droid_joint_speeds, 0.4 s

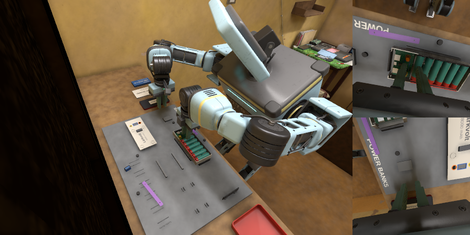R joints 126 53 -76 122 99 -103 -24, 436 -232 901, -1 0 -100, 100 6 -1, 19. L joints 143 6 -101 103 -74 78 95, 410 -46 862, 0 0 -100, -2 100 0, 22. Torso joints 292. Base. Camera 754 408 1483, -39 -62 -68, -87 49 5

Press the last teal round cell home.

[0.01, -0.14, 0.01, 0.15, 0.05, 0.01, 0.29, 0.83, 0.08, 0.06, 0.10, -0.04, 0.10, 0.12, -0.17, 0.83, 0.000, 0.000, 0.000, 0.000]
